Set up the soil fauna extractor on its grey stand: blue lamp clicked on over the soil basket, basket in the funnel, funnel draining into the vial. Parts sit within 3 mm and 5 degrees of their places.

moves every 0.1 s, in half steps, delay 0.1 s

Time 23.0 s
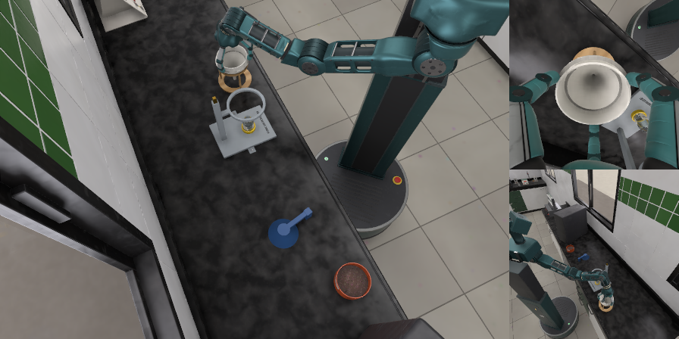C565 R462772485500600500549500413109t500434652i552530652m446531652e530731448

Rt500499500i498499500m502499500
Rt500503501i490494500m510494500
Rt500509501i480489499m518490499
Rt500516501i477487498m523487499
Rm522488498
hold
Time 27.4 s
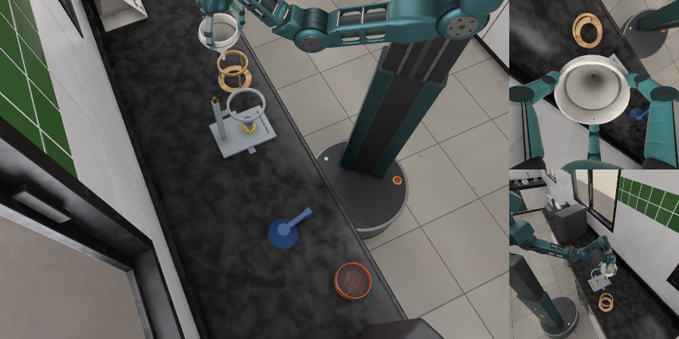C565 R460708457499600500567500426105t500436653i551529653m448530652e524690435

Ri480485498m521487498
Ri480485498m521487498
Ri480485498m521487498
R505502495500498500500i480485498m521487498
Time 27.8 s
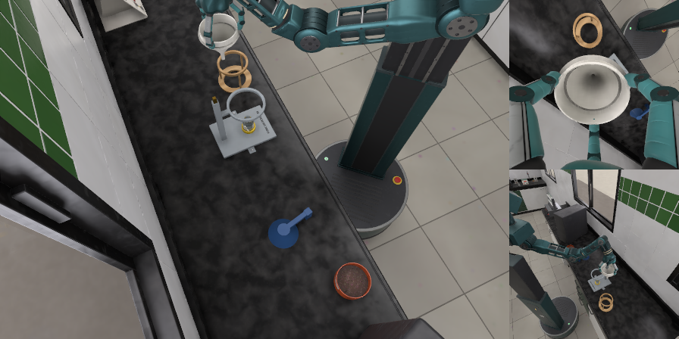C565 R459708457500600500567500426105t500436653i550529653m448530652e524690435

R509510486500496500500i480485498m521487498
R517522472500494500500i480485498m521487498
R526534456500490500500i480485498m521487498
R535546442500486500500i480485498m521487498
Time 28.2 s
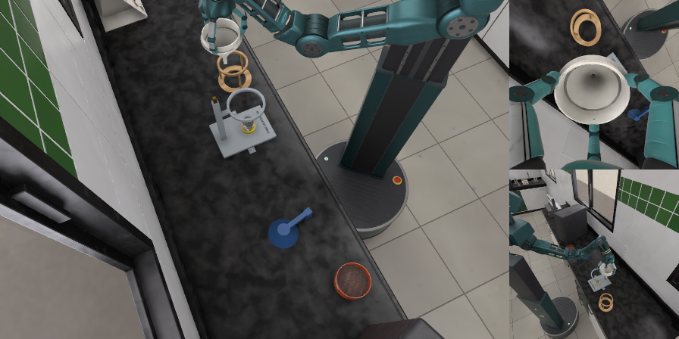C565 R462711453499600500570500428105t500436653i550529653m448530652e525693433

R545558430500482498500i480485498m521487498
R552566426500480498500i480485498m521487498
R557574429500478498500i480484498m521487498
R548582437500478500500i480484498m521487498
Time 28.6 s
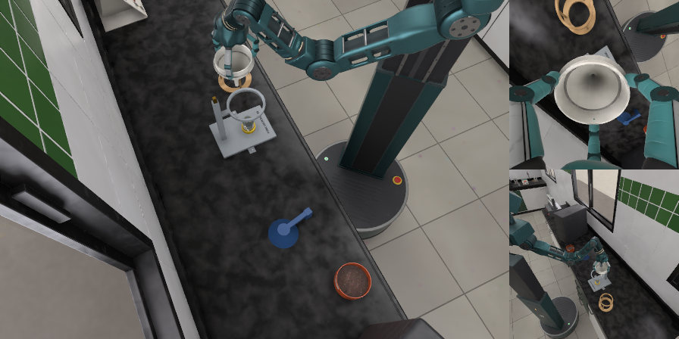C565 R471724439499600500578500438105t500436653i550529653m448530652e533709426

R528592447500480500500i480484498m521486499
R510594461500484498500i480484498m521486499
R502586479i480484498m521486498
R499570494500496498500i480484498m521486498
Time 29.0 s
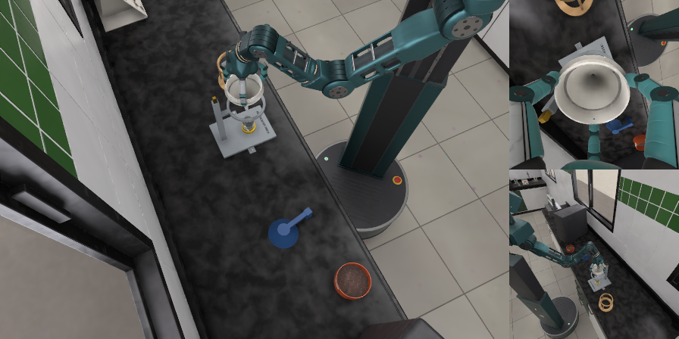C565 R477743429500600500586500449105t500436653i551529653m448530653e544723421

R500550500i480484498m521486498
R500528502i480484498m521486498
Ri480484498m521486498
R500500500i480484498m521486498
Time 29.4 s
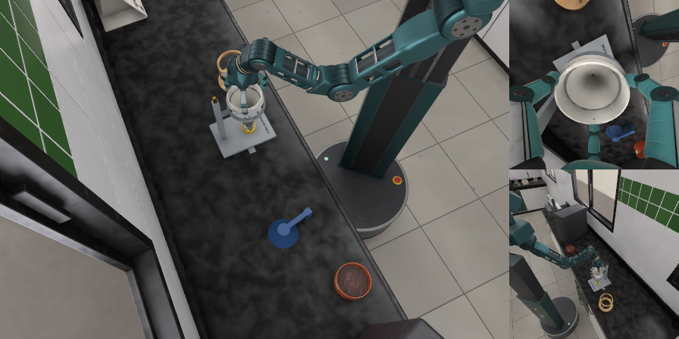C565 R477752429501600500586499450105t500436653i551529653m448530653e549727420

R500498500500500502500i480484498m521486498
Ri480484498m521486498
Ri480484498m521486498
R502502498i480484498m521486498
R504508497i480484498m521486498
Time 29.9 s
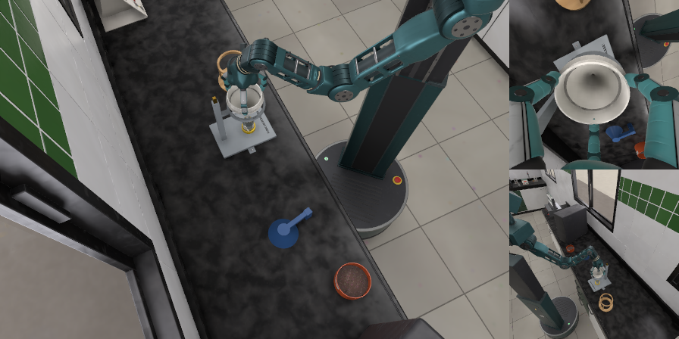C565 R476752429500600500586500450105t500436653i551529653m448530653e549728420

R504514497498500502500i480483498m521486498
R502522500i480483498m521486498
R500524500i480483498m520486498
R500524500i480483498m520486498
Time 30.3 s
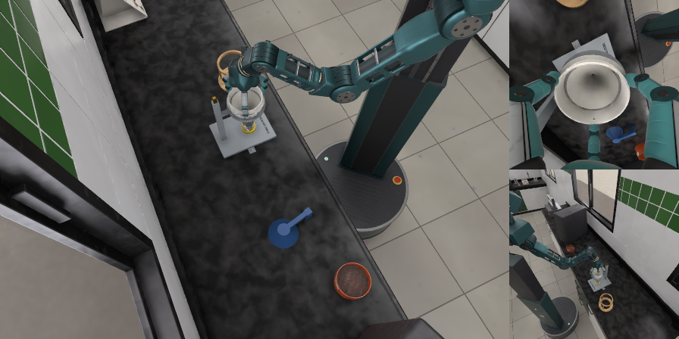C565 R477755428499600500586501450105t500436653i551529653m448530653e551729420

R500520500i480483498m520486498
R500514500i480483498m520486498
Ri481483498m520486498
R500500500i481483498m520486498
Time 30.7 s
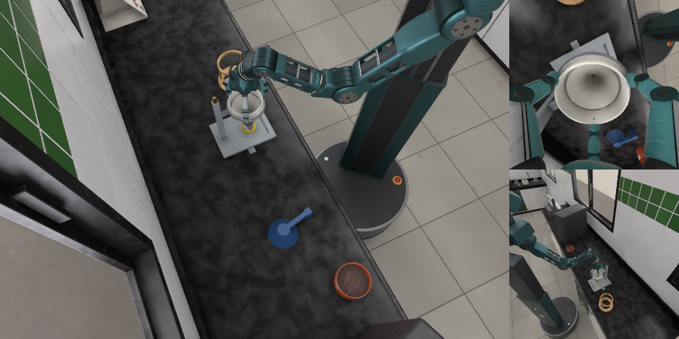C565 R477759428499600500586501450105t500436653i551529653m448530653e552730420

Ri481483498m520486498
Ri481483498m520486498
Ri481483498m520486498
Rt500507500i490491500m510493500
Rt500499500i500500501m500500501
Ri501500500m499500500
Rt500499500i501501500m499501500
Rt500498500i501501500m499501500
Rt500497500i502501500m498501500
Rt500493500i509505500m493504500
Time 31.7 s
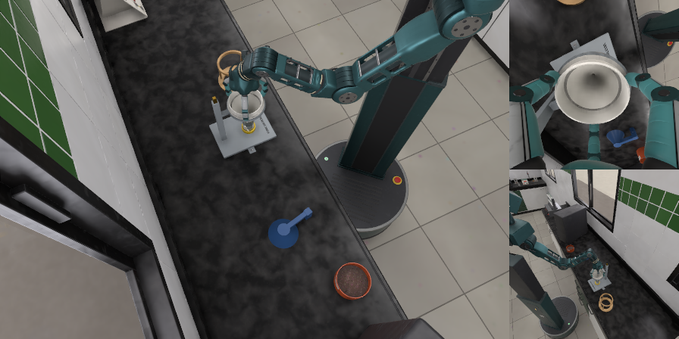C565 R477759428499600500586501450110t500433653i553530653m446531653e552730420

Rt500490499i514508499m488507499
Rt500491499i513507499m488507499
Rt500494500
Rt500498500
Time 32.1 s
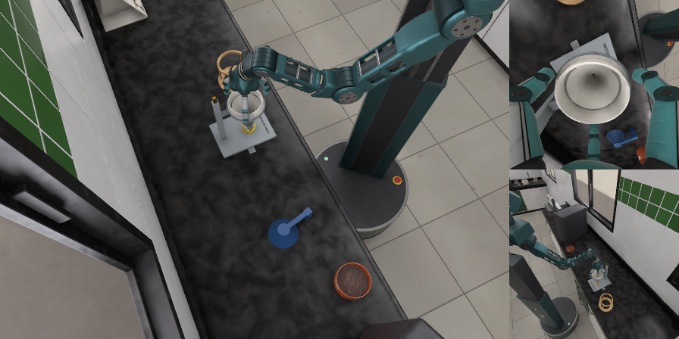C565 R477759428499600500586501450129t500425652i563536653m438536653e552730420

hold
hold
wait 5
R500492500
R500478500
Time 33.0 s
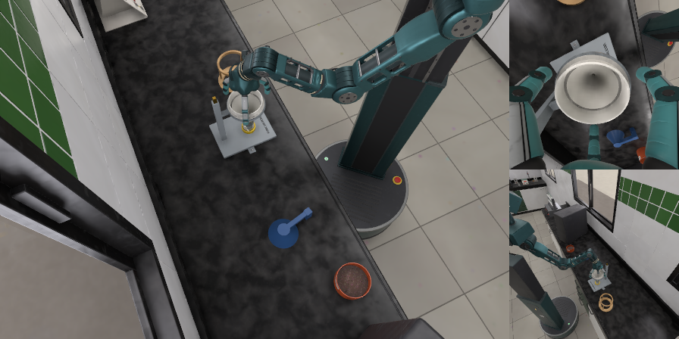C565 R477759428499600500586501450139t500422652i568539652m433539652e552730420

R503456493502498498500
R507436484502496498500
R519440455505488495500
R538466417508476490500
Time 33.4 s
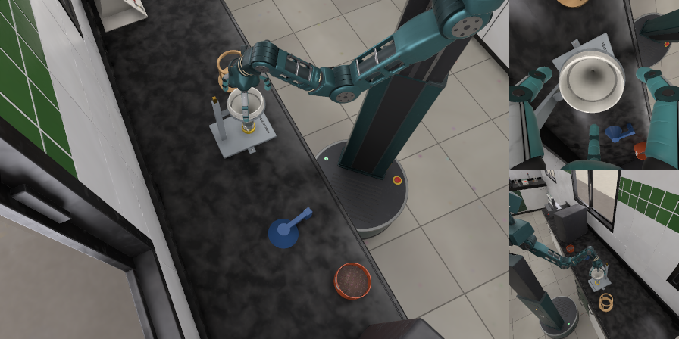C565 R477751427500600500587501451139t500422652i568539652m433539652e549728420

R553494387507468486500
R559512380507466484500
R562522381505468485500
R560524384503468485500
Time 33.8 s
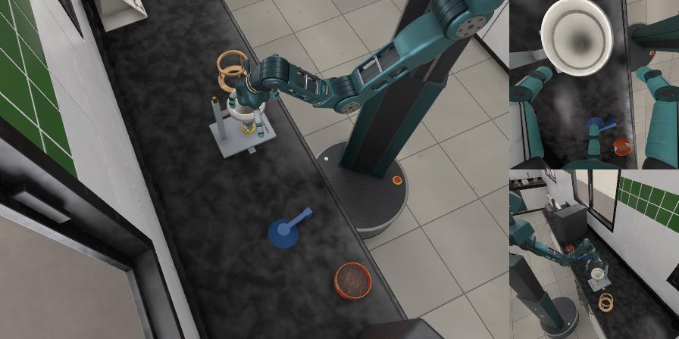C565 R487748407507600506595496469139t500422652i568539652m433539652e552729409

R558526386501468485500
R560528386499466486500
R562530385499466486500
R562530385498466488500
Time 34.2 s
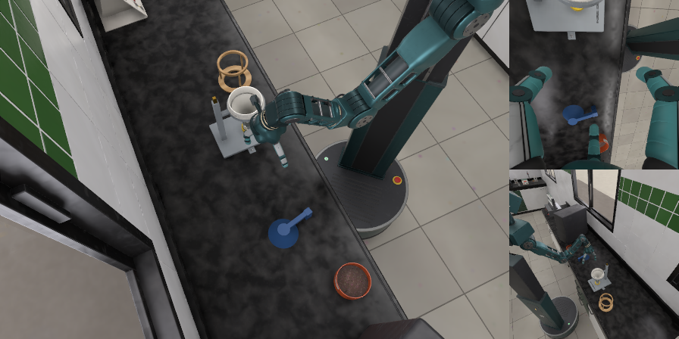C565 R500753383514598511599486492139t500422652i568539652m433539652e558731399

R565530387498466490500
R565530387496466493500
R565530389497466495500
R565530389495464497500
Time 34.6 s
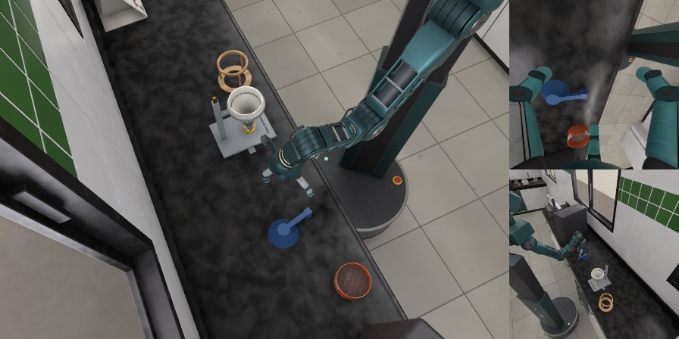C565 R512759363518597515597480513139t500422652i568539652m433539652e565732390

R567530388494464499500
R567530388492466500500
R567530390490466500500
R570530392490466500500
